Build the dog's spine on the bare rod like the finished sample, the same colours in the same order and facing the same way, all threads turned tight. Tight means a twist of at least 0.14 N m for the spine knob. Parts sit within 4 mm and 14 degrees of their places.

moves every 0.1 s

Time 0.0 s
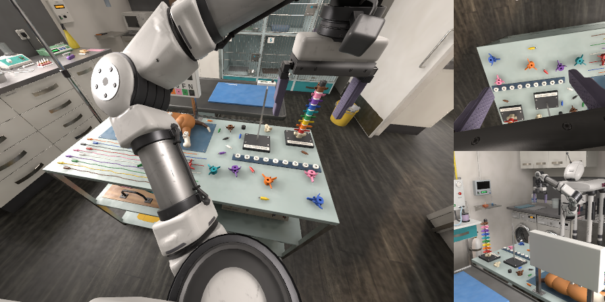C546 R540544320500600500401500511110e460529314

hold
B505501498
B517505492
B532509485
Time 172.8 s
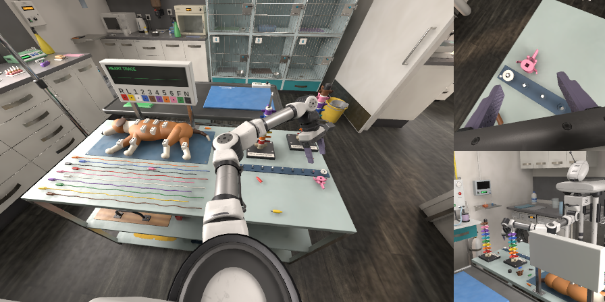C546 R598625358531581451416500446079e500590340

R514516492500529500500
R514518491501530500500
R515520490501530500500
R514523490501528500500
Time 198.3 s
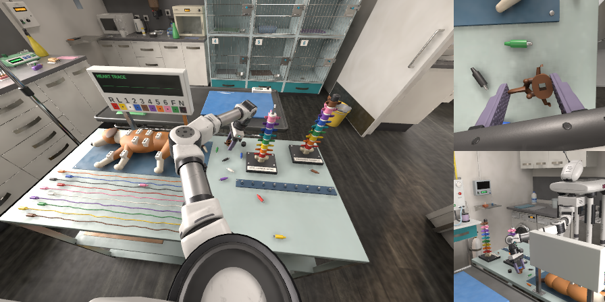C546 R503645403463593497492500600060e468579335

R500467502500515500500
R499470504500522500500
R499475505500526499500
R500480505500529499500
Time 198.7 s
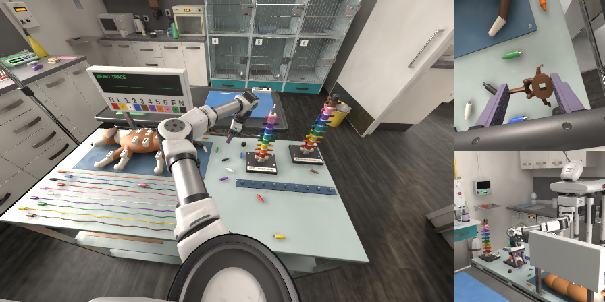C546 R503633405464593509524500597060e464571332

R501483504500530499500
R501486505500530499500
R501487505500530499500
R502488504500530499500
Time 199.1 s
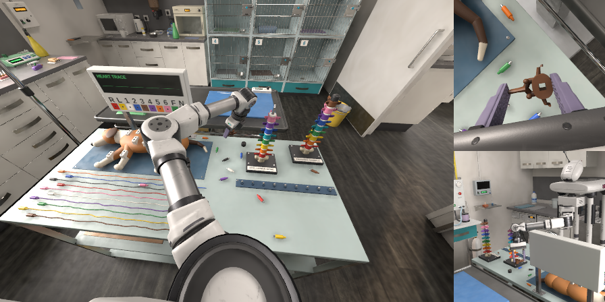C546 R503627407472593523564500577060e457566328

R503488504500530499500
R505489504499530499500
R507488503499529500500
R510484501500529500500
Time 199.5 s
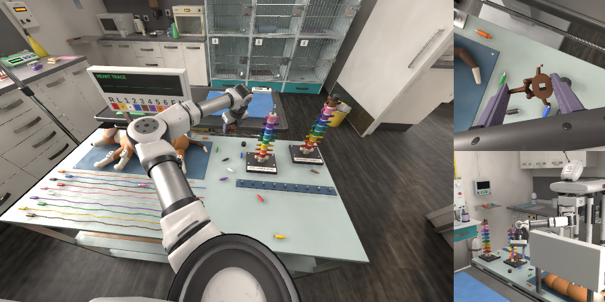C546 R506622408485594532590500543060e451564325

R514479499500528499500
R521473496500526499500
R528467495500523500500
R531462494501524500500
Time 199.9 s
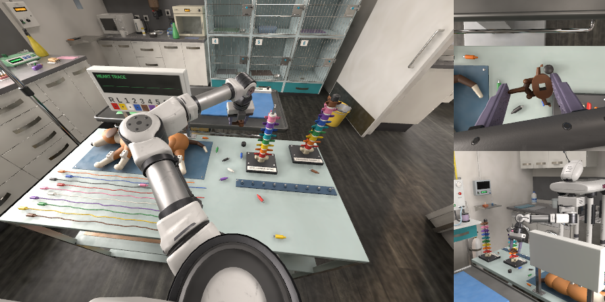C546 R515610406497594535600500508060e450561323

R531460494501527500500
R526462496501529500500
R522467498500530500500
R518471500500530499500
